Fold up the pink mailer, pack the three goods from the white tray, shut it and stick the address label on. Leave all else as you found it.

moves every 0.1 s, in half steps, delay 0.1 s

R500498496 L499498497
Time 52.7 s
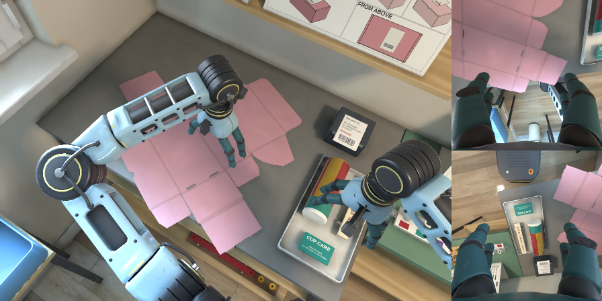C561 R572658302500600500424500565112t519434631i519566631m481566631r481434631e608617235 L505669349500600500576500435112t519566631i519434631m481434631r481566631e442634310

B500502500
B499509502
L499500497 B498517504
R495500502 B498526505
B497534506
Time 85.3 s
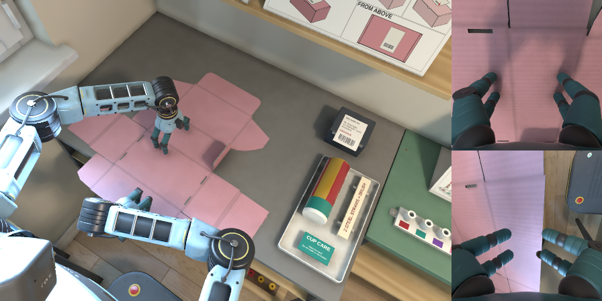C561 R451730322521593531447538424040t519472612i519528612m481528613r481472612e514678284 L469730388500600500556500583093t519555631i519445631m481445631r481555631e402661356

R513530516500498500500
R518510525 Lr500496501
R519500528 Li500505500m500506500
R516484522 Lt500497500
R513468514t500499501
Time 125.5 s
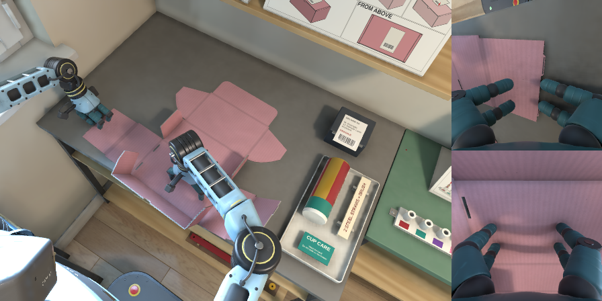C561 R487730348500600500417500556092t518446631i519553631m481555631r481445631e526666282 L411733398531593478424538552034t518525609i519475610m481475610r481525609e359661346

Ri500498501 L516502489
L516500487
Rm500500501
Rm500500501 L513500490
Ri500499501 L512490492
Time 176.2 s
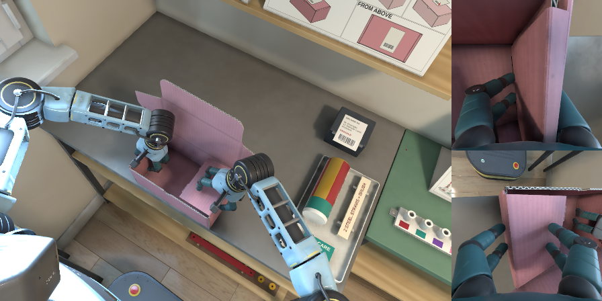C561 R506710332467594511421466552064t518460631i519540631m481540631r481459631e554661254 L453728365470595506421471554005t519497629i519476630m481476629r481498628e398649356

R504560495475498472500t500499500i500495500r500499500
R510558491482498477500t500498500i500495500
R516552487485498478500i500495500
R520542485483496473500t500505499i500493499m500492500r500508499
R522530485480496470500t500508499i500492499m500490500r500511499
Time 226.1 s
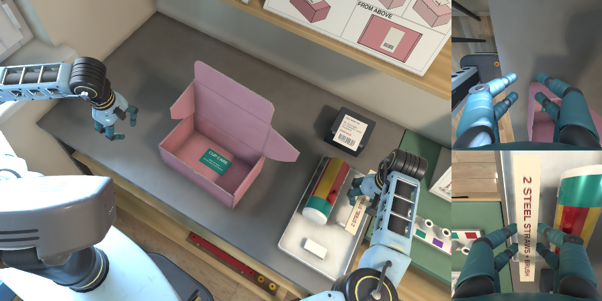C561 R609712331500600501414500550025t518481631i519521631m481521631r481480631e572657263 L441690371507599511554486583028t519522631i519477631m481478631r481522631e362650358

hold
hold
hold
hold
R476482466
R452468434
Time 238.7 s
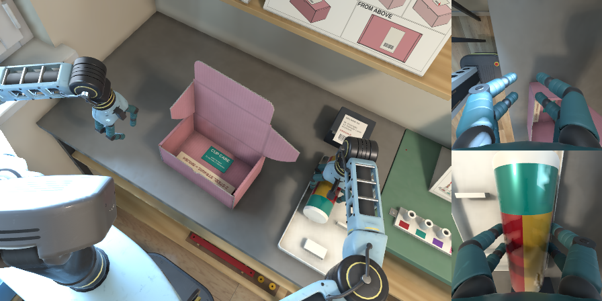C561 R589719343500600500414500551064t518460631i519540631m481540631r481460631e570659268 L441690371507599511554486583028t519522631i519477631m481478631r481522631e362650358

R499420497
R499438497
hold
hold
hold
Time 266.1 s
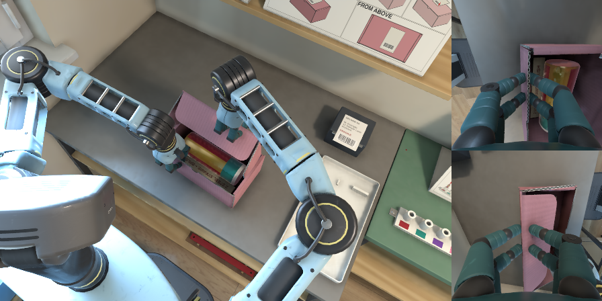C561 R517673362510598515444518419010t519484627i519510625m481510625r481485627e549628288 L476712358511598515556481581000t519506630i519493630m481493630r481506630e400646374

R481522468503500497500t500492501i500521503r500485502
R482518471i500514502m500504501
R486514477i500502500m500497499r500499499
Rt500513498i500479496m500483497r500519497
Rt500525495i500463490m500471492r500537491
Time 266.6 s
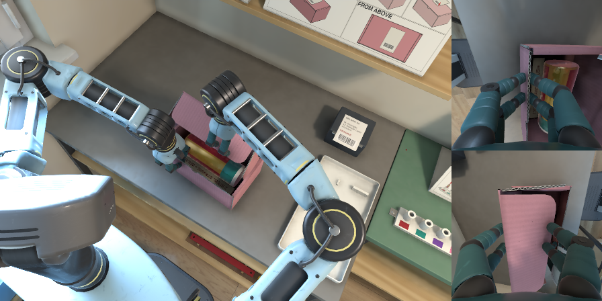C561 R513676357511598517444521419062t519461631i519539632m481534631r481459632e551628285 L476712358510598515556482581000t519506630i519493630m481493630r481505630e399646374

Rt500533491i500458484m500463486r500547483
Rt500525493i500475490m500475490r500538486
R500506496t500514496i500487496m500488496r500523491
Rt500502501i500497501m500499501r500509498
Rt500497503i500501502m500503503r500502501
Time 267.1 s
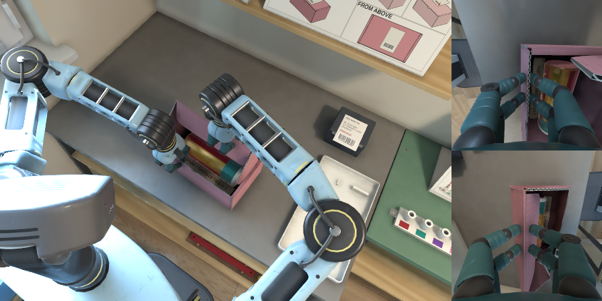C561 R513678356511598517444520419009t519486626i519511626m481510626r481485627e552629285 L476712358511598515556482580000t519506630i519493630m481492630r481505630e399646374

Rt500495503i500503502m500504503r500500502
Rt500496502i500505502m500506503r500498501
Rt500496501i500506502m500507502r500498500
Ri500504501r500497500
Rt500497501i500504501m500505501
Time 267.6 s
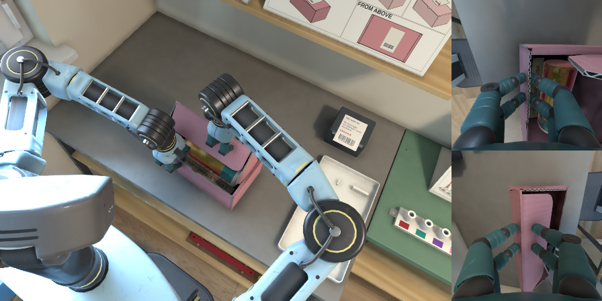C561 R512677356511598517444520419020t519479630i519516629m481516629r481480630e552628285 L476711358511598515556481581000t519506630i519493630m481493630r481505630e399646374

Rt500493501i500512501m500511501r500492501
Rt500492501i500516502m500515501r500489501
Ri500516501m500515501r500489501
Ri500513501m500511500r500492501
Rm500507500r500499500
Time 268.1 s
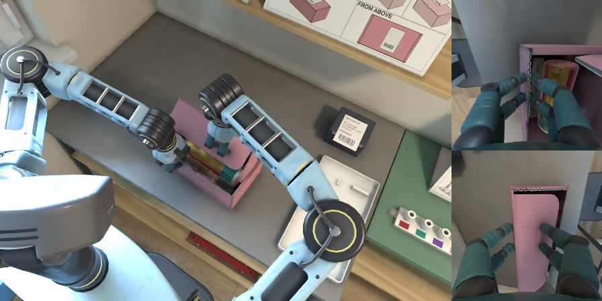C561 R512677356511598517445520419043t519471631i519530631m481531631r481469631e552629285 L476711358511598515556482581000t519506630i519493630m481493630r481505630e399646374

Rm500503500r500502500
Ri500501500m500501500r500503500
Rt500497500i500502500m500502500r500499500
R500502496503500497500
R497502492506500496500t500495500i500504500m500504500r500496500
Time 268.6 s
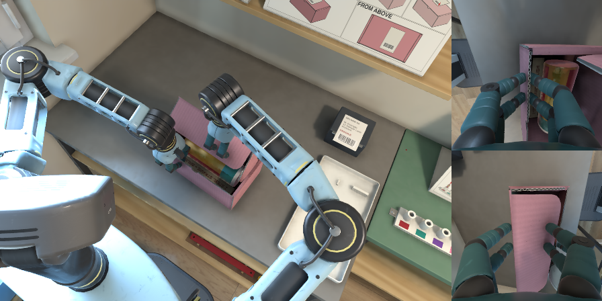C561 R512677356511598517445520419053t519468631i519537631m481537631r481468631e552629285 L476711358511598515556482581000t519506630i519493630m481493630r481505630e399646374

R495504491507502494500t500496500r500496500
R496504489507502494500t500495500i500504500m500504500r500495500
R496506489506502496500t500495500i500504500m500504500r500495500
R496506489506502496500t500496500i500505500m500505500r500495500
R496506489509502495500t500496500i500506500m500506500r500494500
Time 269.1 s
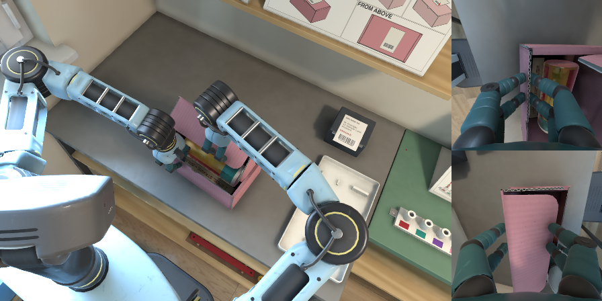C561 R512678355515597521445526421064t519461631i519542631m481541631r481461631e552628284 L476711358511598515556482581000t519506630i519493630m481493630r481505630e399646374

R496506489509502495500t500496500i500506500m500506500r500493500e501490494
R495506491509500493500t500494500i500506499m500506500r500495500
R495506491509500493500t500493500i500506499m500507500r500496500
R495508491510500491500t499493499i500506499m500506500r500497500
R495508491512500492500t499493499i500503500m500505500r500496500
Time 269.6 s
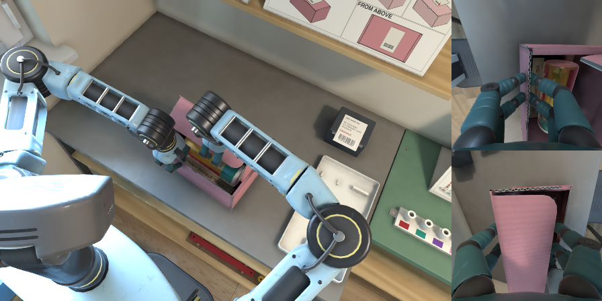C561 R511680354519594527445533423082t519452631i519550630m481550631r481453631e552626283 L476711358511598515556482581000t519506630i519493630m481493630r481505630e399646374

R495508491512500492500t500496500i500500501m500501500r500497500
R495508491512500492500t500497500i500501501m500501500r500495500
R495508491509500493500
R495508491509500493500r500498500
R497506492507500494500
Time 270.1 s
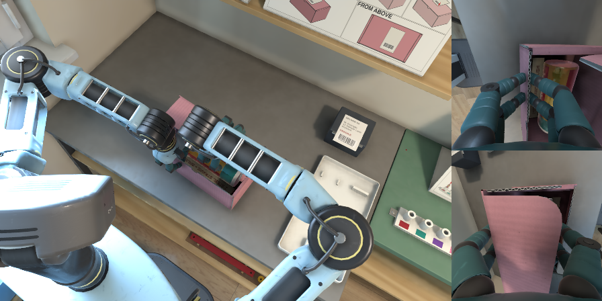C561 R510681353524591535447542426091t518446631i519553631m481553631r481445631e553625282 L476711358511598515556482581000t519506630i519493630m481493630r481505630e399646374

Rt500501501
Rt500502501r500501500
hold
Rr500502500
Rt501502500
Rr500502500
Rt500502500
Rr500502501
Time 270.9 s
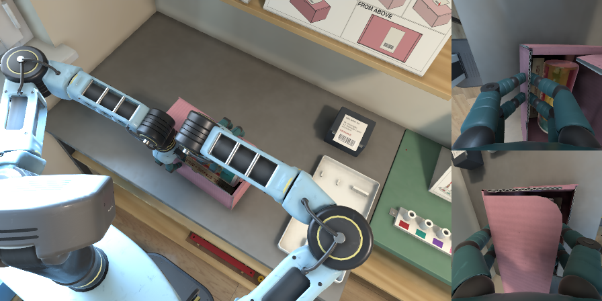C561 R510682352526589537448545427090t519447631i519553631m481553631r481446631e552625282 L476711358511598515556482581000t519506630i519493630m481493630r481505630e399646374

hold
R498492495499500502500
R495474491491500507500
R492454488484500513500
R491438485477500518500
R493428486474500519500
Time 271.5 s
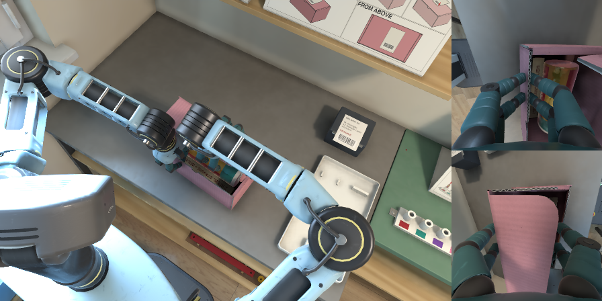C561 R509678351522592531446538425089t519447631i519553631m481553631r481447631e552624281 L476711358511598515556482581000t519506630i519493630m481493630r481505630e399646374

R494420489471500522500
R496422494472500520500i500491500m500490500r500499500
R500438500477500518500i500488500m500488500
R504458506484500513500i500489500m500488500
R508476508i500489500m500488500
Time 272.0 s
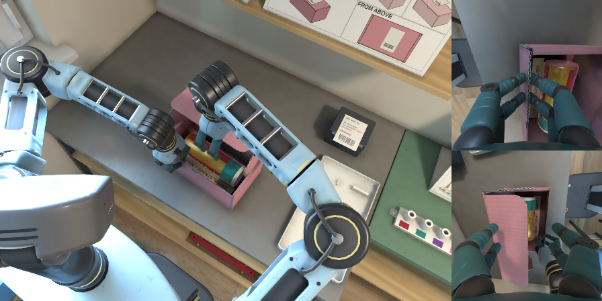C561 R508663350509599513443516420081t519448631i519545631m481545631r481447632e550622283 L476711358511598515556481581000t519506630i519493630m481493630r481505630e400646374

R510486511495500502500t500503500i500497500m500497500r500503500
R510490511497500501500t500515500i500482498m500482498r500521500
R510492511497500501500t500508500i500495500m500495500r500507500
R510492511497500503500t500511500i500496500r500510499
R510492511t500505500r500509499
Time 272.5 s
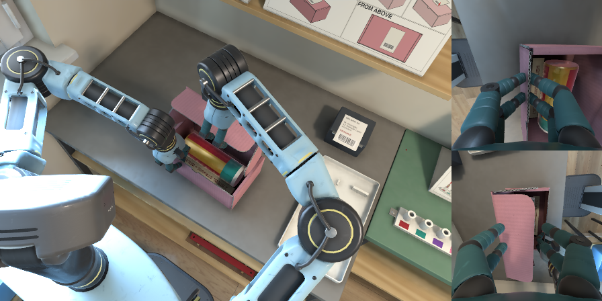C561 R510660352506599509442511419057t519458631i519531631m481531631r481458632e548622285 L476711358511598515556481581000t519506630i519493630m481493630r481505630e399646374

R510494511
R510494511499500502500t500505500r500505500
R510492511i500494499m500494499r500505499
R510492511497500503500t500513498i500481496m500481496r500518497
R510492511t500502500i500501500m500501500r500501500
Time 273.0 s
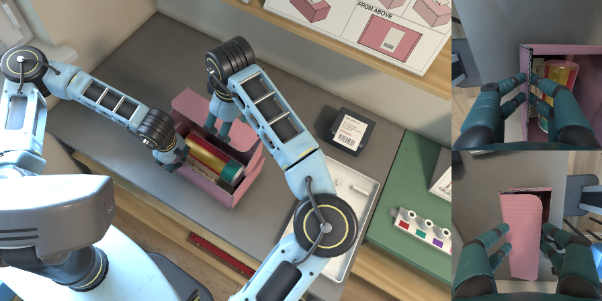C561 R512659355505600507442508419048t519466631i519530631m481530631r481467631e546623287 L476711358511598515556481581000t519506630i519493630m481493630r481505630e399646374

R510492511497500503500t500499500
R510492511
R509494508499500502500 Lt499478485
R505496504
hold
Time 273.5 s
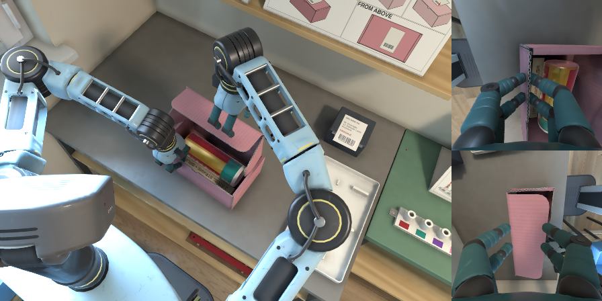C561 R514658358503600505442505419048t519467631i519532631m481532631r481467631e544623289 L476711358511598515556481581000t519506630i519493630m481493630r481505630e399646374

Ri500501500
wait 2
R511514509497500501500
R517530521
R516540518
R508542508503500499500
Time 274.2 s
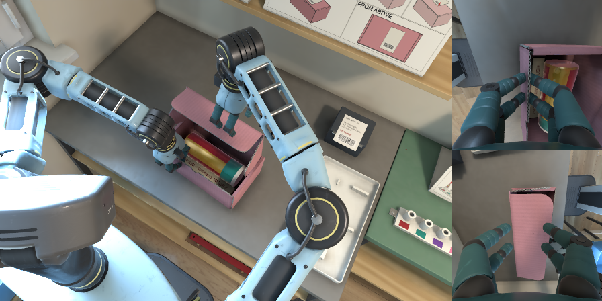C561 R515660360503600504442504419049t519467631i519533631m481533631r481467631e544624290 L476711358511598515556481581000t518506630i519493630m481493630r481505630e399646374

R499538493506500496500
R492536483509500493500
R487536479511500494500
R487536479511500494500
R488538482512500492500
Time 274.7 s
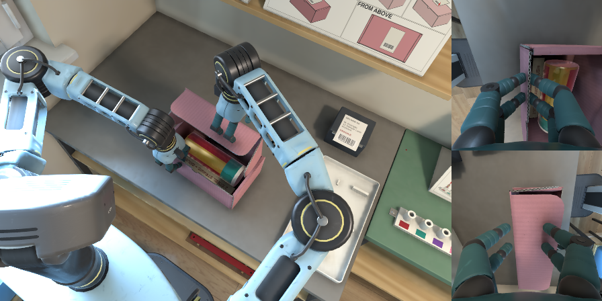C561 R515668360505600508442509419049t519467631i519533631m481533631r481467631e547627289 L476711358511598515556481581000t518506630i519493630m481493630r481505630e399646374

R491540485510500491500
R492540488513500490500
R495538491513500490500
R497528492
Rm500501500
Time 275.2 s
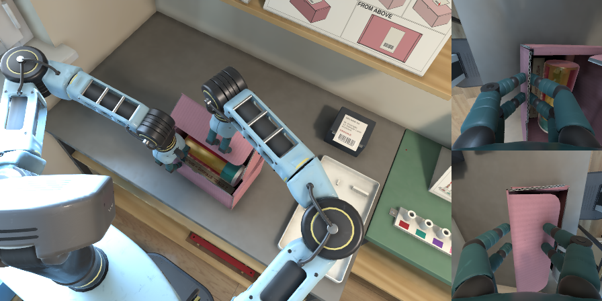C561 R513676358512598516443520420049t519467631i519533631m481533631r481467631e551628286 L476711358511598515556481581000t518506630i519493630m481493630r481505630e399646374

hold
Rr500501500
hold
hold
R499504493503500497500r500502500
R496508489509500495500
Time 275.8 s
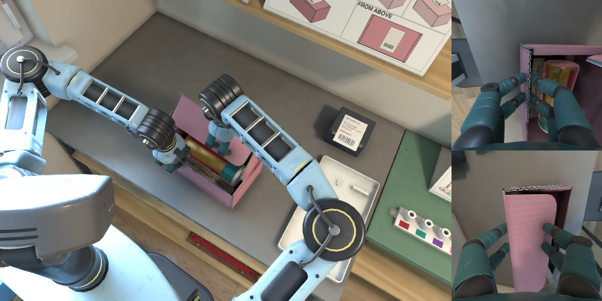C561 R513678357513597518443522421050t519466631i519533631m481533631r481466631e551628286 L476711358511598515556481581000t518506630i519493630m481493630r481505630e399646374

R492510488509500493500i500501500m500501501e502490490
R493510486509500493500t500502500r500503500 Lt500478487m500533477
R492508488t500504500
Rr500504500
R499502497503500499500m500499500
